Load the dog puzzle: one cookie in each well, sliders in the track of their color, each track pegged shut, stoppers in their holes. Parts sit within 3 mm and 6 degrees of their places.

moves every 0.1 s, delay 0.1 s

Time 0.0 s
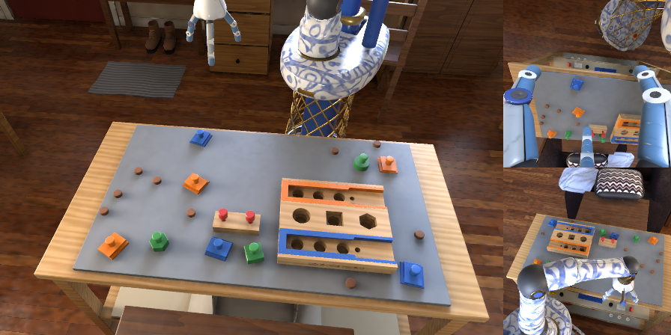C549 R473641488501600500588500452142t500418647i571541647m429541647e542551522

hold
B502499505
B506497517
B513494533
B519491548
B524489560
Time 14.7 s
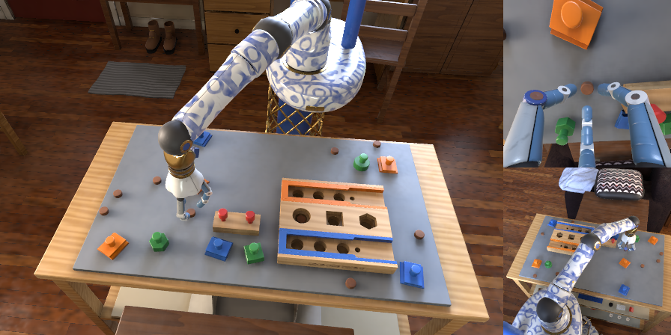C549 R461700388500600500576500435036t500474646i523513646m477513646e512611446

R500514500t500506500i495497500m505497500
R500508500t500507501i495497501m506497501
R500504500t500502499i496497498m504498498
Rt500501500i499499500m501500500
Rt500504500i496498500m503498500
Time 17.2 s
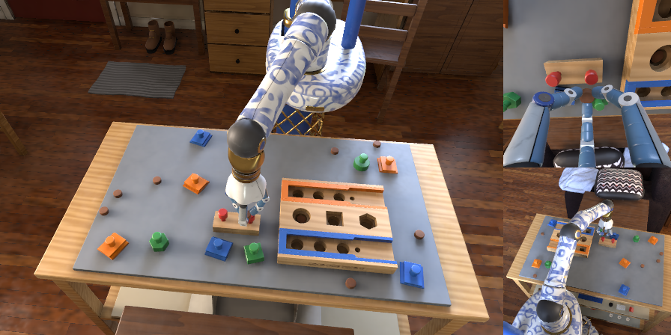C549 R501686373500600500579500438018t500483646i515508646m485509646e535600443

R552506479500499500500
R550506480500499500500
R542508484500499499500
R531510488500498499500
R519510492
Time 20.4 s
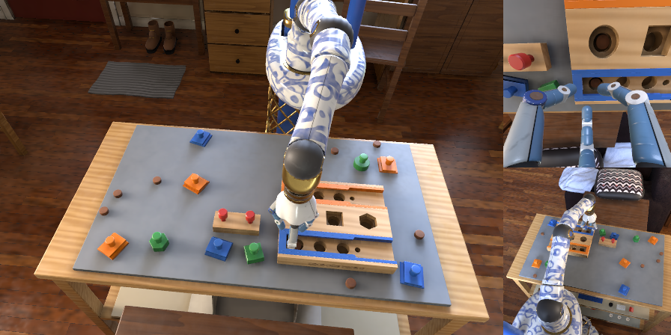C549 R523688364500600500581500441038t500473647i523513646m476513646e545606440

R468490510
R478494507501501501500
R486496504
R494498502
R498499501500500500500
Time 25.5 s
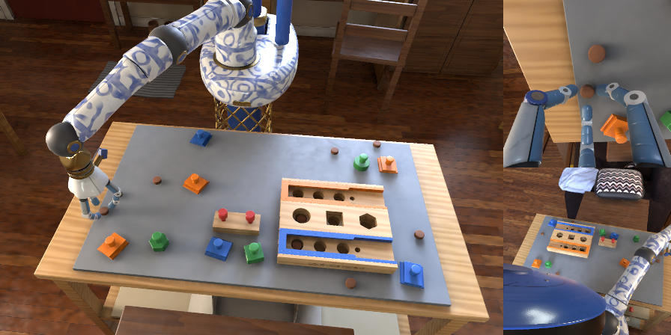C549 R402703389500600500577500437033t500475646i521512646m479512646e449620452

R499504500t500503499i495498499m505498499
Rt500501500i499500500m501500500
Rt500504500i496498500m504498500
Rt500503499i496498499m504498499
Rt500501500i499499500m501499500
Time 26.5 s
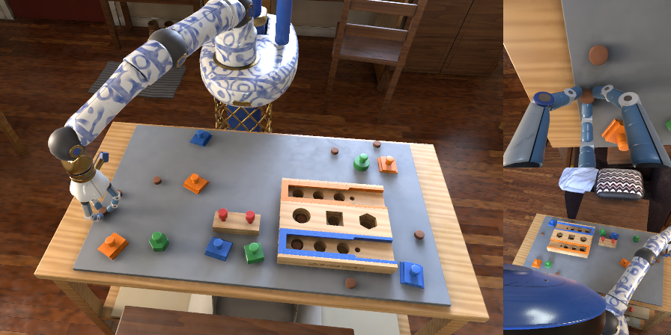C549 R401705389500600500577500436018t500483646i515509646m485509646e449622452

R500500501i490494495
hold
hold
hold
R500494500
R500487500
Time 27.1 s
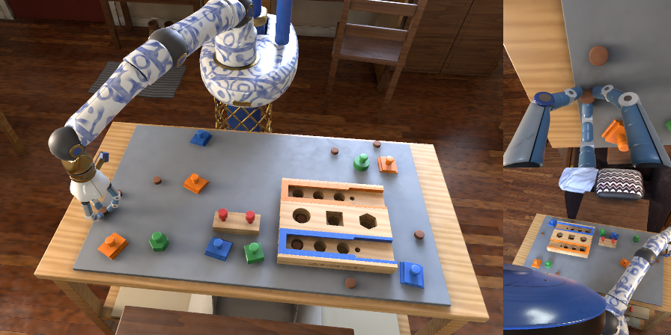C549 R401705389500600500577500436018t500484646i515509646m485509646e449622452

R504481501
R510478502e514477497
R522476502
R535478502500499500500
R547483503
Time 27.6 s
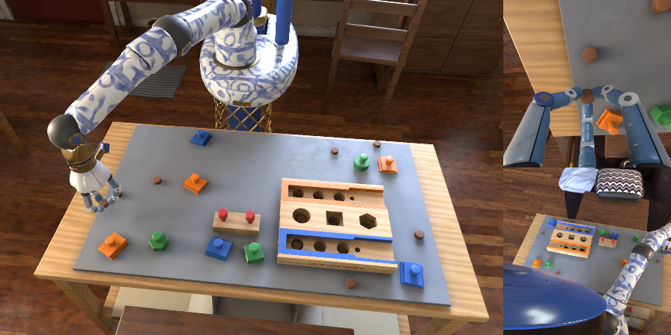C549 R406696390500600500577500436018t500484646i515509646m485509646e454611451

R552489504
R554494504501499500500
R555497504
R556498504e538480504
R556499504501499499500e537483505
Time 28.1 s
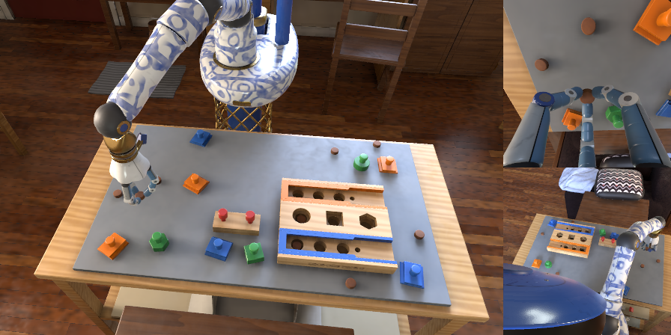C549 R432691392500600499578500438018t500484646i515509646m485509646e474593453

R555499504
R555499504500499500500
R554499504500499500500
R554499504
R554499504501499499500
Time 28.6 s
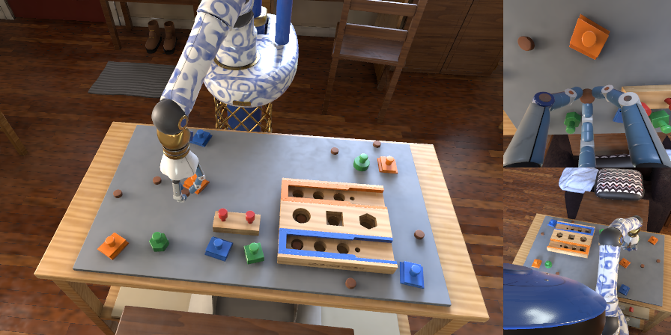C549 R461690395499600499579500439018t500484646i515509646m485509646e492584457

R554499504e530495509
R555499504m509493495
R555499504500499500500
R554499504
R555499504
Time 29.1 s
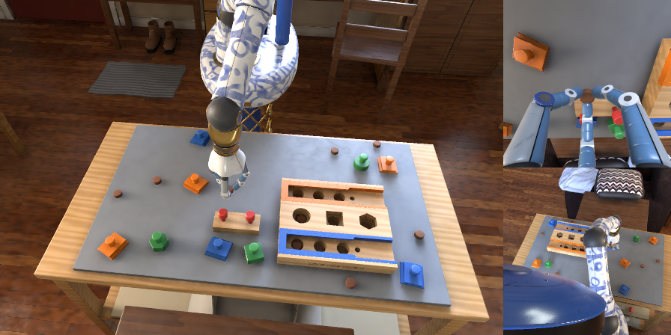C549 R489690397500600500580500440018t500483646i515509646m485509646e507581462

R555499504501499499500
R554499504e527504509
R554500504500499499500
R553501504
R544503503500499500500
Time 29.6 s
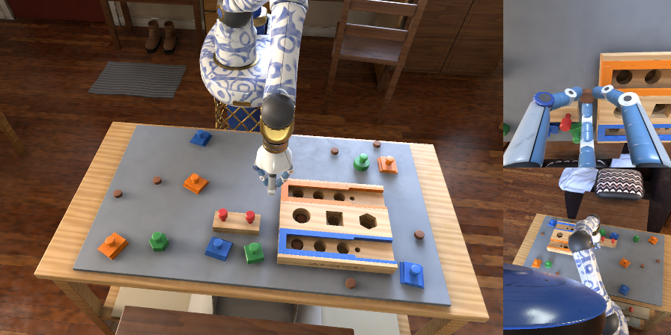C549 R518690400500600500581500441018t500483646i515509646m485509646e521581467

R533506502
R521508501
R511508501500499499500
R504504501
hold
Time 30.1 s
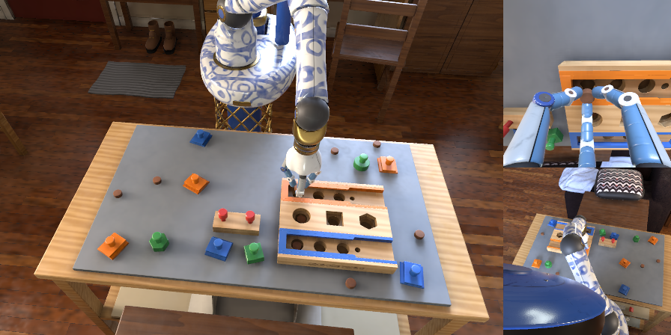C549 R534693401500600500581500442018t500483646i515509646m485509646e527585469

R500500500
hold
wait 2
R499502500500500501500t500504499i495497498m505497498
R498505500t500501500i499500500m501500500
R499505500t500499500i501500500m499500500
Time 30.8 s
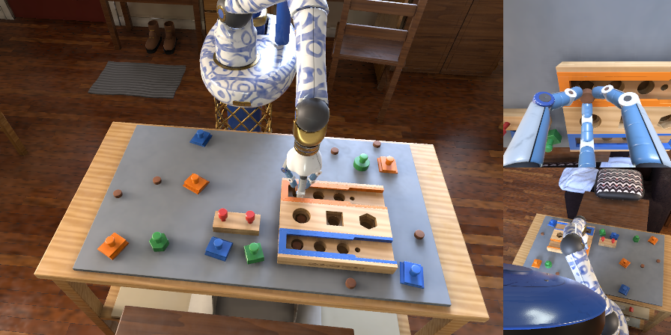C549 R534694401500600500582500442018t500483646i515509646m485509646e528585468

R499503500t500499500i501501500m499501500
R500501500t500498499i502501499m498501499
Rt500497499i502501499m498501499
R500499500t500494500i506503500m494503500
R500497500t500494501
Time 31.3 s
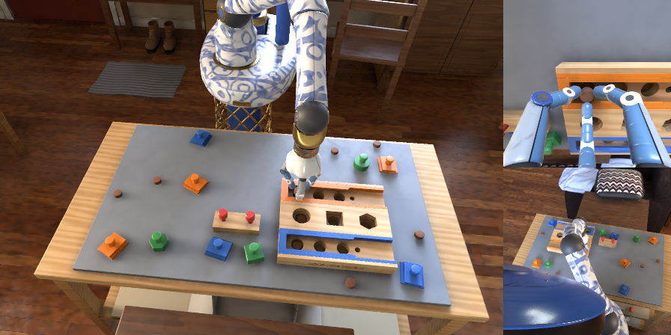C549 R533695401500600500582501442024t500480646i517510646m483510646e528586468

hold
Rt500498500
hold
hold
R500494500t500499500i501501500m499501500
R498488500
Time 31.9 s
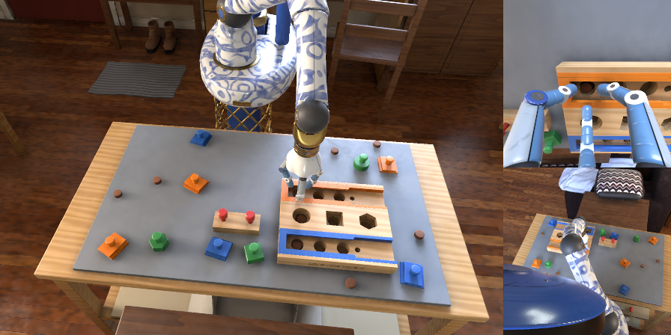C549 R533694401500600500582501442036t500474647i522513646m477513646e528586468

R490487501500501500500t500499500
R480490501
R467494501500501500500e488492499
R456497502
R449499502500501500500
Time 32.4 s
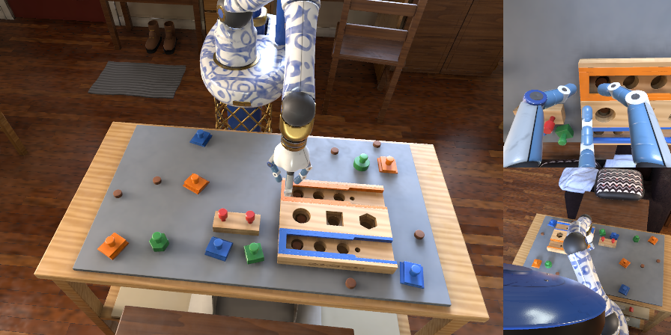C549 R523689401500600500581500441038t500473647i523514646m477514646e524582469

R445500502
R444500502500501500500
R444500503e477497493
R444500502500502501500e477499492
R444501502e475500492
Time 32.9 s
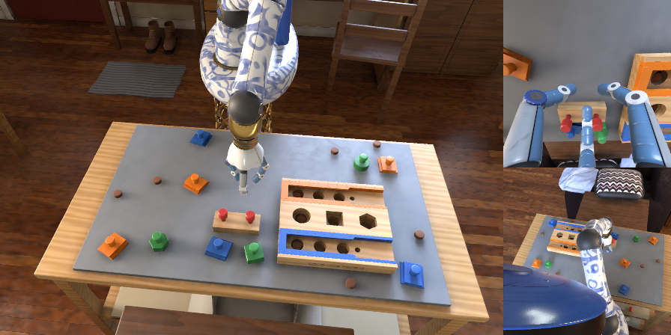C549 R495690402500600500580500440038t500473647i523514646m477514646e511578466

R444501502e473501492
R444500502500501500500e472502492
R445500502e472503492
R445501502500501500500
R444501503
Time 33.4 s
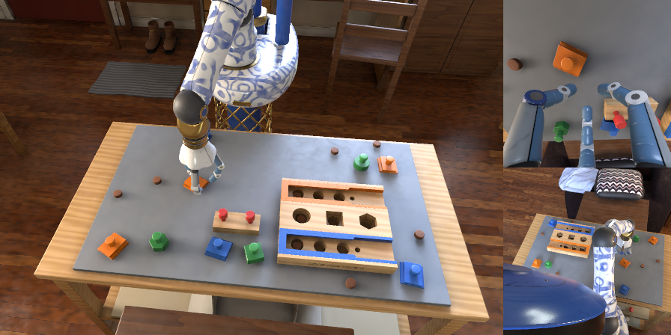C549 R466690402500600500579500438038t500473647i523514646m477514646e497579461

R444501503500501501500
R445500503500501501500
R444500502500502501500
R445501502e470514494
R444501502e470516495
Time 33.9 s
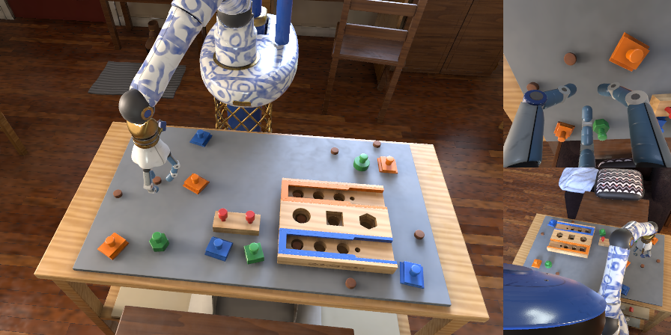C549 R433691403500600501577501436038t500473647i523514646m477514646e477585457

R446503502499501500500e468518496
R448505503e467520497
R456509502
R468512501499501501500
R481513501
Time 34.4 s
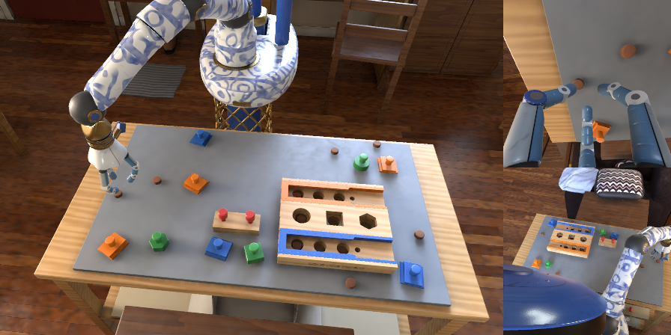C549 R411693404500600500577500436038t500473647i523514646m477514646e463593455

R491511501500501500500
R498506500500501500500
hold
hold
R500499500
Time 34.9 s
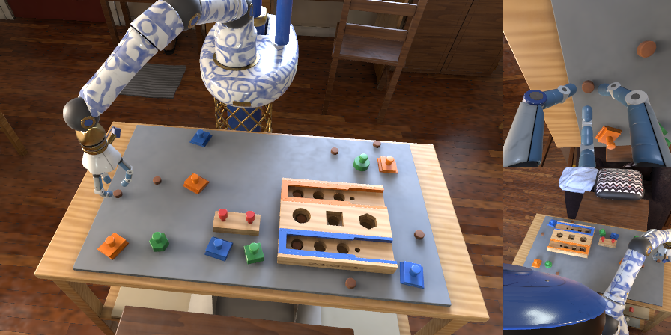C549 R407697404500600500576500435038t500473647i523514646m477514646e459598455

hold
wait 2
R501506500
R501512499t500502500i499499500m502499500
R501516499t500503499i496497499m504498499
R500516499t500502500i499499500m501499500
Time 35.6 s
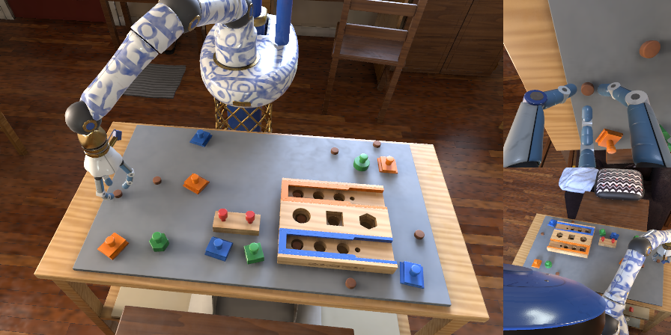C549 R407700404500600500576500435036t500474647i523513646m477513646e459599454

R500513500t500506500i495497500m505497500
R500508500i499500500m503498500
Rt500503499i495497498m505497498
Rt500501500i499499500m501499500
Rt500504501i497498501m503498501
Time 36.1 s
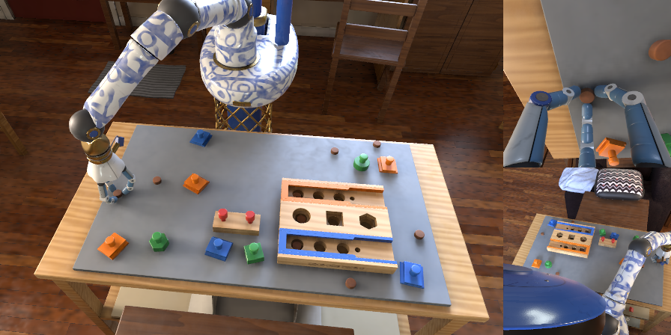C549 R407705404500600500576500435024t500480646i518510645m483510645e458602453

Rt500503501
Rt500504500i497498500m504498500
Rt500502499i498499499m502499499
Rt500505497i494496496m506497496
Rt500508496i490494495m510494495
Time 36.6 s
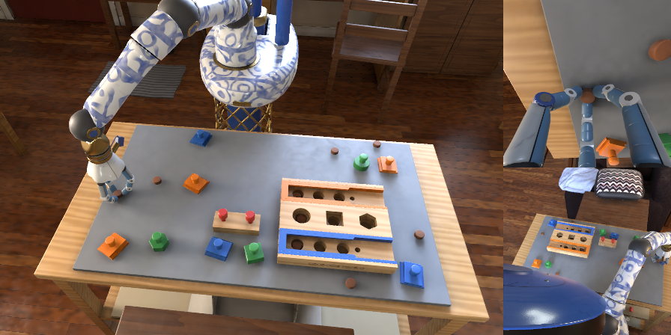C549 R407705404500600500576500435020t500483647i516509647m484509647e458602453

R500499500t500508496i489494495m510494495
R500494500
R501488501i490495495
R505484501
R511482501500499500500
